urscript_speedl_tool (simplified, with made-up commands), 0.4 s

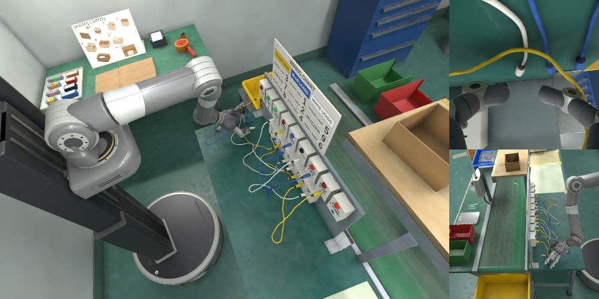R -6 987 798, 72 66 22, -20 -12 97, 33, tips 0 -29 158, 30 125 157, 0 27 161, -30 123 158. Base. Camera 1781, -11 83 54, 99 13 0

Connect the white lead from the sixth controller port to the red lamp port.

speedl(in_tool([0.028, -0.008, 0.079, 0.03, -0.01, 0.02]), a=5)
rq_move(225)
set_thumb([0.000, 0.009, 0.000])
set_index([0.000, 0.000, 0.000])
set_middle([0.000, -0.018, 0.000])
set_ring([0.000, 0.000, 0.000])
set_base([0.000, 0.000, 0.000])
